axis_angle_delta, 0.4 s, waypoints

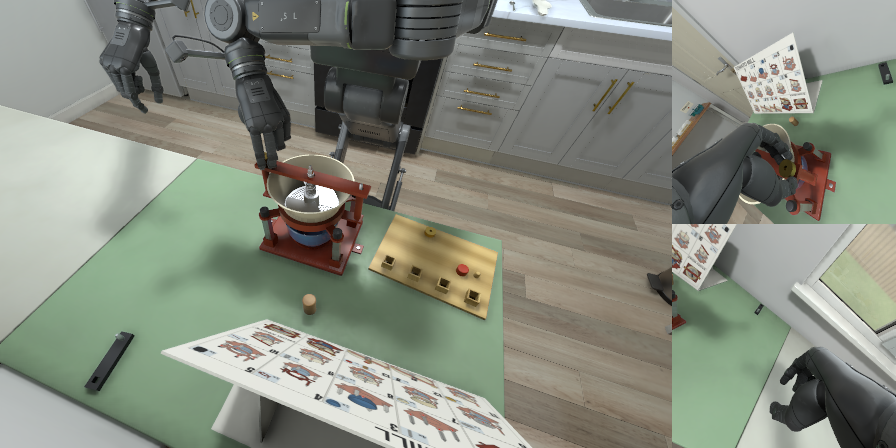R 413 -374 231, 0 0 -100, 100 -1 0, 16, tips 15 25 124, 15 69 125, 7 44 74, -10 40 66, -21 39 60. L 463 -84 202, 0 0 -100, -71 -71 0, 23, tips 15 -27 124, 24 -64 126, 6 -65 125, -10 -40 66, -22 -39 59. Base. Camera 866 191 562, -62 -19 -76, -32 95 3

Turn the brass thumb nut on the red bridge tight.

right position: 0.0 0.1 0.0; rotation: -0.32 -0.92 0.24 0.1; gripper: 1.7; thumb: 0.0 0.0 0.0; index: 0.0 0.0 0.0; middle: 0.0 0.0 0.0; ring: 0.0 0.0 0.0; little: 0.0 0.0 0.0
left position: 0.0 0.0 0.0; rotation: 0.00 0.00 -1.00 39.4; gripper: 0.3; thumb: 0.2 -1.8 -0.5; index: -0.1 0.9 -0.3; middle: 0.0 0.8 -0.3; ring: 0.0 0.0 -0.4; little: 0.1 -0.1 -0.3
base: 0.0 0.0 0.0
